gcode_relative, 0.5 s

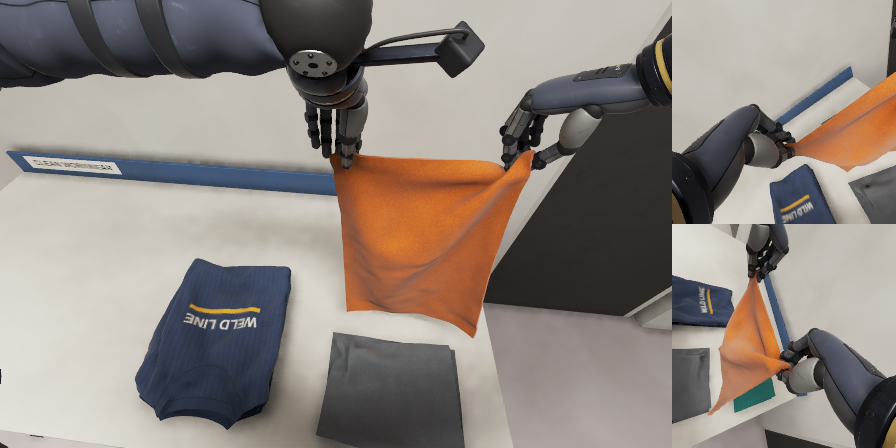R 473 -202 1318, 3 3 -100, 63 77 5, 0, tips 15 44 122, 21 58 125, 4 56 123, -13 53 122, -28 55 109. L 476 27 1318, 5 0 -100, -100 2 -5, 0, tips 16 -37 126, 25 -52 126, 5 -51 126, -13 -47 122, -27 -49 109. Base. Head 6 49. Camera 129 7 1568, 66 7 -75, 10 -100 0

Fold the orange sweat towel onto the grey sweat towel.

T1 G91 G1 X-0.2 Y0.3 Z0.5
